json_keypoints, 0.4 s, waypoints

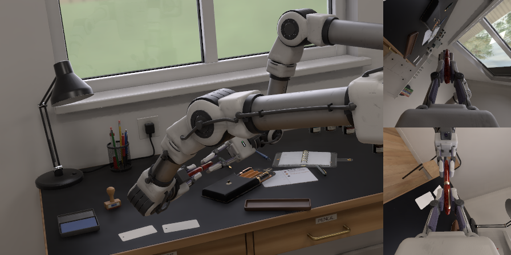R 650 -177 170, 48 85 -22, 56 -11 82, 14. L 660 -98 173, -1 -99 -11, 60 -10 79, 13. Camera -8 1068 691, 47 -84 -28, -88 -47 -9
{"right": {"points": [591.4, -278.9, 196.1, 640.0, -175.6, 155.5, 659.1, -179.2, 183.5]}, "left": {"points": [661.6, 21.4, 186.4, 669.7, -99.4, 185.6, 650.1, -96.1, 159.8]}}

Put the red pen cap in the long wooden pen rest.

{"right": {"points": [591.2, -311.3, 192.5, 643.6, -208.6, 157.8, 654.8, -210.7, 174.2]}, "left": {"points": [661.5, 21.6, 186.2, 666.2, -98.6, 180.5, 654.0, -96.6, 164.4]}}
